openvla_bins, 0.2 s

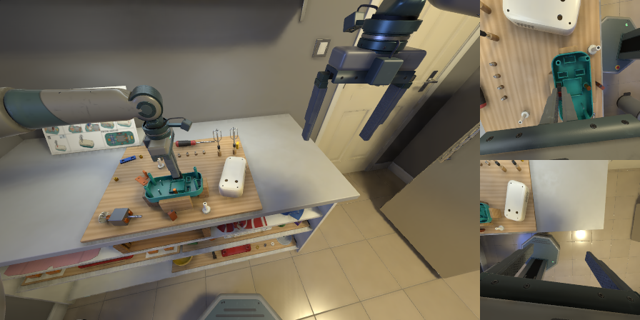R 225 -61 374, 0 73 69, 100 0 0, 128. L -233 45 579, 0 73 69, 20 68 -71, 9. Base. Camera 1406, 0 -73 -69

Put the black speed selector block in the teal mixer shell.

128 128 128 128 128 128 255 127 130 130 128 128 128 0 128 128 128
